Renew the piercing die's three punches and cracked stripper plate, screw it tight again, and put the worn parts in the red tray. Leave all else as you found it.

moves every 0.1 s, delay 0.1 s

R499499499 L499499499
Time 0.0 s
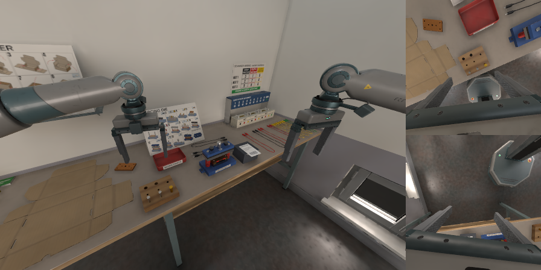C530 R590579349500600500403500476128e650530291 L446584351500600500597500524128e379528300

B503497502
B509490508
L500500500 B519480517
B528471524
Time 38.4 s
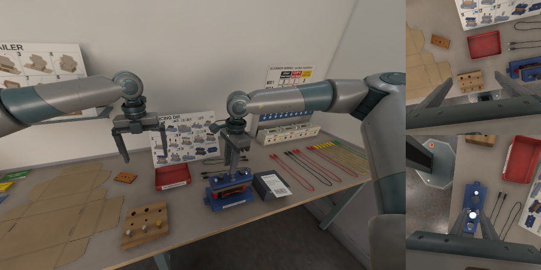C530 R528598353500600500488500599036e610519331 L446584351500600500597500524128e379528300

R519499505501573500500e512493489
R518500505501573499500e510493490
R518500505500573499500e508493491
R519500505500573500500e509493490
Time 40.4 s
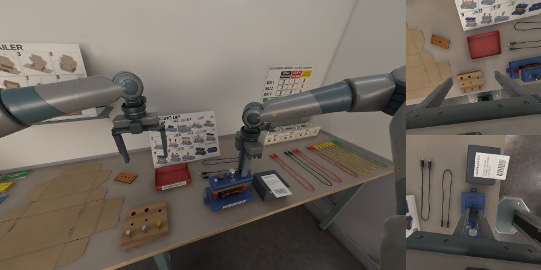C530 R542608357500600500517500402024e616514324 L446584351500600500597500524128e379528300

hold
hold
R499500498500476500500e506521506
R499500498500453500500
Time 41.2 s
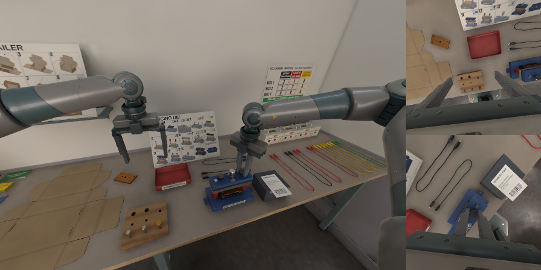C530 R542608357500600500587500451024e619523326 L446584351500600500597500524128e379528300

R499500498500424500500
R499500498500423500500e501510503
R499500498500423500500
R500500497500423500500
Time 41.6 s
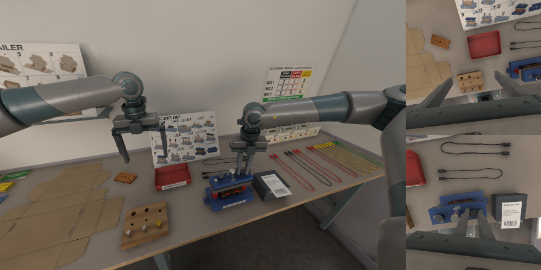C530 R542608357500600501595500532024e620526326 L446584351500600500597500524128e379528300

R500500497500423500500e500509503
R500500497500423500500
R500500498500424499500
R499500498500424499500e499508504
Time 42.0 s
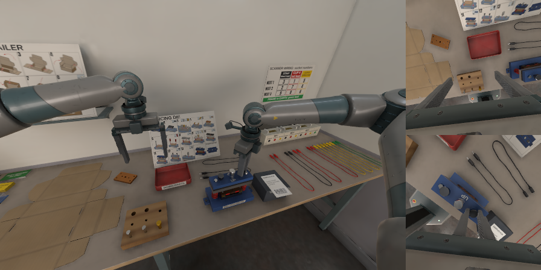C530 R542608357500600501549500587024e621529327 L446584351500600500597500524128e379528300

R499500498500424499500
R499500498500423499500
R499500498500423499500e499507503
R500500498500423500500
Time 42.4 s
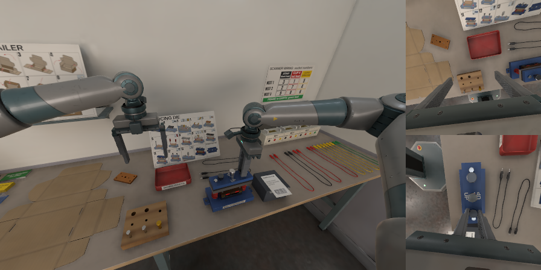C530 R542608357500600501469499595024e621531327 L446584351500600500597500524128e379528300

R500500498500423500500
R500500498500423500500e498507503
R499499498500423499500
R499499498500423499500
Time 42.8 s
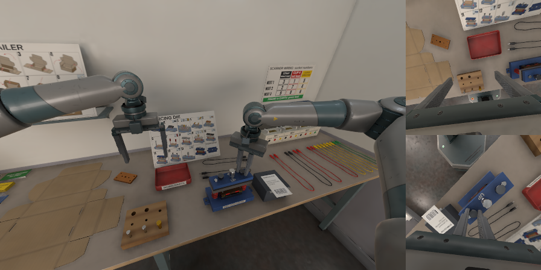C530 R542608357500600500405500530024e622533327 L446584351500600500597500524128e379528300

R499499497500424500500e499508503
R500499497500424500500
R500499497500424499500e499504502
R500499498500427499500
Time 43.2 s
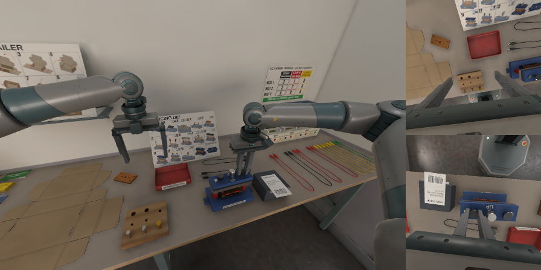C530 R542608357500600501409500459024e622536328 L446584351500600500597500524128e379528300

R499500498500447499500
R499500498500469499500
hold
hold
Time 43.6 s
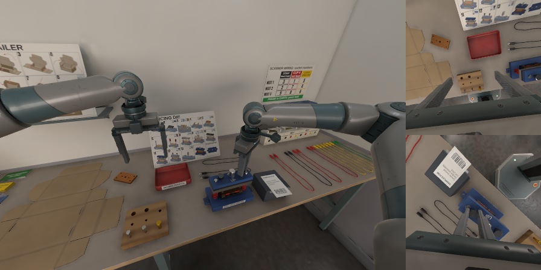C530 R542608357500600500437500423024e622536328 L446584351500600500597500524128e379528300

hold
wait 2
R499499499500500500500
hold
hold
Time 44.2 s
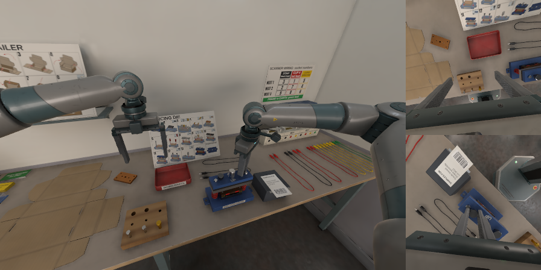C530 R542608357500600500438500422024e622536328 L446584351500600500597500524128e379528300

hold
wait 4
R499499498500522500510
R500499498500544500500
R500500498500563500500e498495500
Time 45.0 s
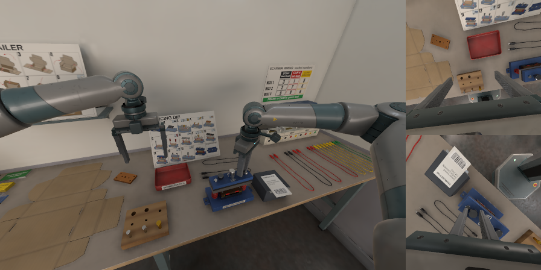C530 R542608357500600500424500435034e622536328 L446584351500600500597500524128e379528300

R500499498500571500500
R500499498500574500500
R499499498500575500500e496493501
R499499499500575500500
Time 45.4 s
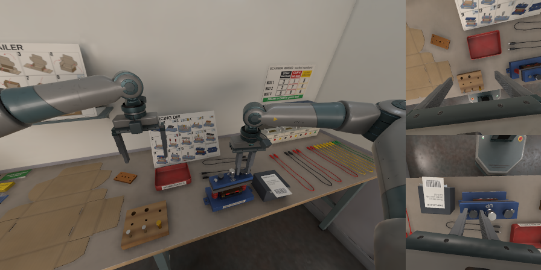C530 R542608357500600500400500508034e622534328 L446584351500600500597500524128e379528300

R499499499500575500500
R500499499500576500500e497493500
R500499499500576500500
R500499499500576500500
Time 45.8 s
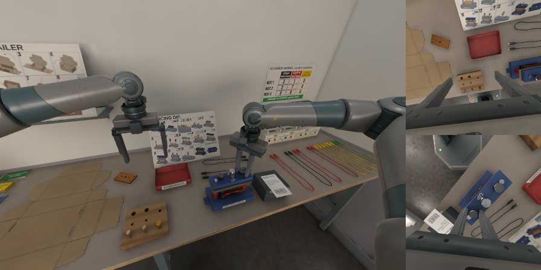C530 R542608357500600500439500579034e621532327 L446584351500600500597500524128e379528300

R499499499500575500500e498493500
R499499499500575500500
R499498499501575500500
R499498498501575500500e498491499
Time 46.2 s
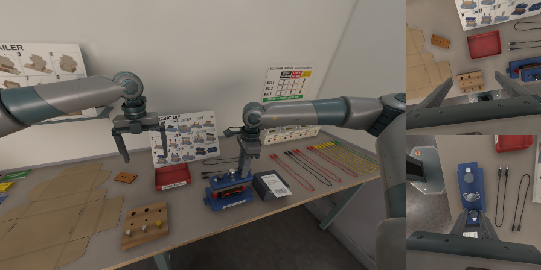C530 R542608357500600500518500598034e621530327 L446584351500600500597500524128e379528300

R500499498500575500500
R500499499500576500500
R500499499500576500500e496491500
R499499499500576500500
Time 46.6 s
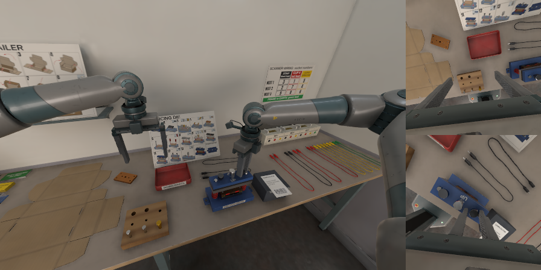C530 R542608357500600500585500553034e621528327 L446584351500600500597500524128e379528300

R499499499501575500500
R499499499501575500500e496490499
R500499499500575500500
R500499499500576500500
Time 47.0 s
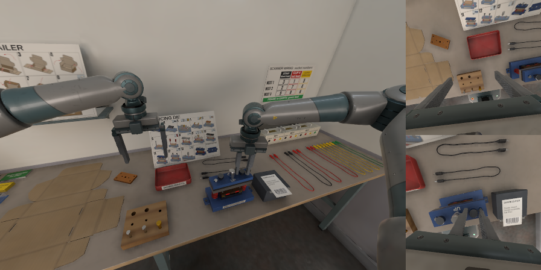C530 R542608357500600500596500473034e620524326 L446584351500600500597500524128e379528300

R499498499500576500500e494489500
R499499498500575500500
R499498498500573500500
R500499498500554500500
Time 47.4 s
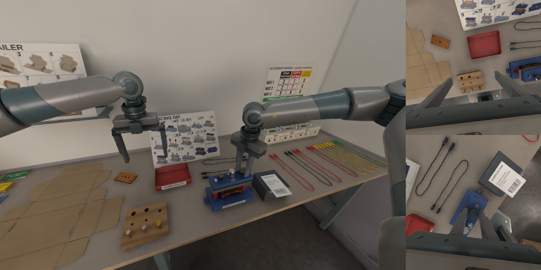C530 R542608357500600500545500411034e619521325 L446584351500600500597500524128e379528300

R500499499500530500466
R500499499500493500500e497499502
R500499499500461500500
R500499498500439500500
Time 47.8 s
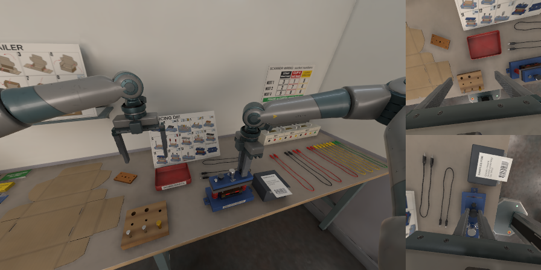C530 R542608357500600500535500406024e619521325 L446584351500600500597500524128e379528300

R500499498500429500500e501510503
R500499498500425500500
R500499498500424500500
R500499498500424500500e501510503
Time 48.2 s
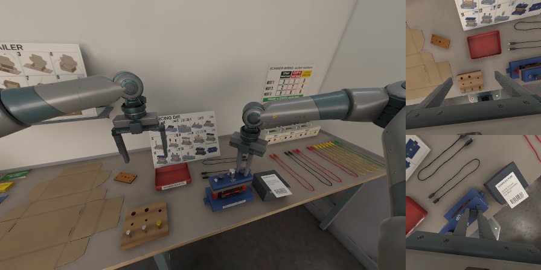C530 R542608357500600500592500460024e620524326 L446584351500600500597500524128e379528300

R500499498500425500500
R499499498500425500500
R499499498500425500500e501509503
R499499498500424500500
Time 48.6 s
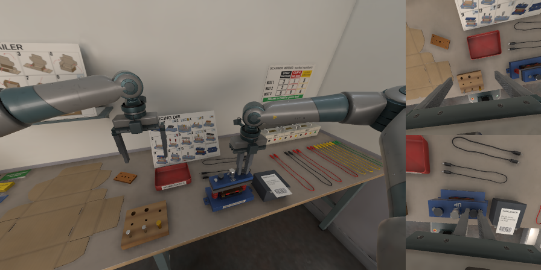C530 R542608357500600500591500541024e620527326 L446583351500600500597500524128e379528300

R499499498500424500500e502507502
R499499498500424500500
R499499498500424500500
R499499498500425500500e499508503
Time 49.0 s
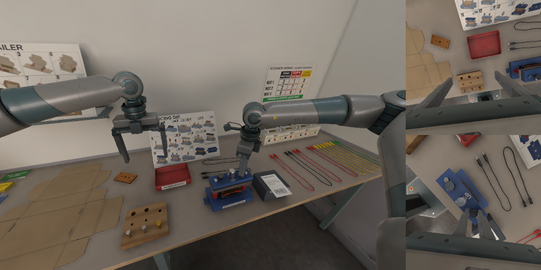C530 R542608357500600501531499595024e621530327 L446584351500600500597500524128e379528300

R499499498500425500500
R499499498500425500500
R499499498500424500500e499508503
R499499498499424499500
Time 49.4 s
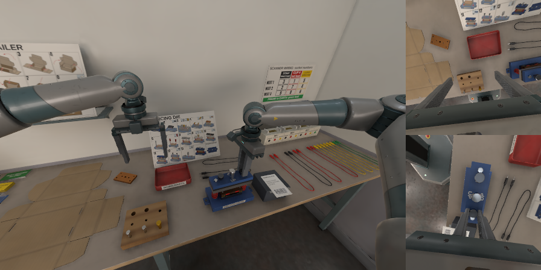C530 R542608357500600501450499587024e622532327 L446584351500600500597500524128e379528300

R499499498499424499500
R499499497500424499500e498506503
R499499497500424500500
R499499497500424499500
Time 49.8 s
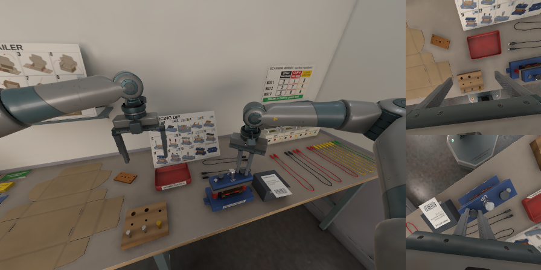C530 R542608357499600501402499521024e622534327 L446584351500600500597500524128e379528300

R499499497500425499500e498505503
R499499498500425499500
R499499498500427499500
R500499498500445499500
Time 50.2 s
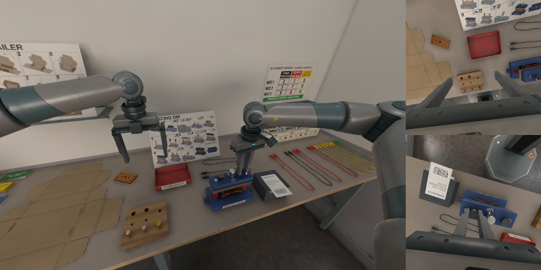C530 R542608357499600501418500442024e622536328 L446584351500600500597500524128e379528300

R500499498500468499500
hold
hold
hold
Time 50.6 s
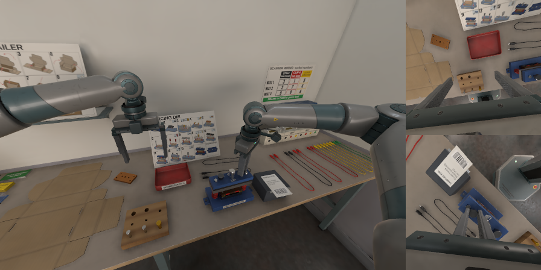C530 R542608357499600500438500422024e622537328 L446584351500600500597500524128e379528300

hold
R500499498500523499510e498495501
R500499498500547500500
R499498498500565500500e496492501
